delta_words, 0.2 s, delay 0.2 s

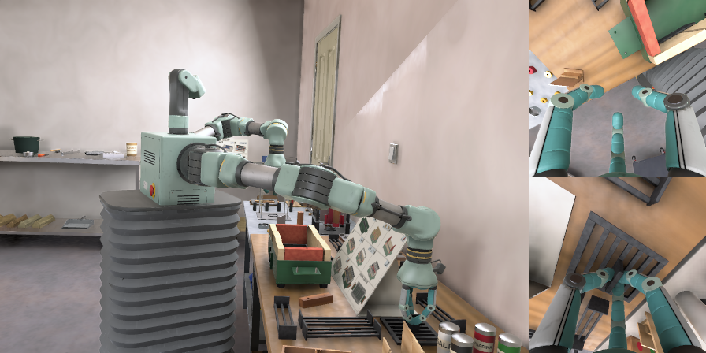R 391 475 1087, 0 100 0, 6 0 -100, 2, tips 0 -14 146, 4 4 145, -7 5 144. L 50 278 1803, 0 100 1, 7 1 -100, 47, tips 0 32 146, 27 -16 147, -27 -16 146. Base. Camera 517, 1 12 99, 100 -4 0

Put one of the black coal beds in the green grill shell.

R up 24 tipaway 0 open 19t500524485i475482477m525485479 L left 1 tipaway 0 close 1t500501500i500500500m500500500 B500500500
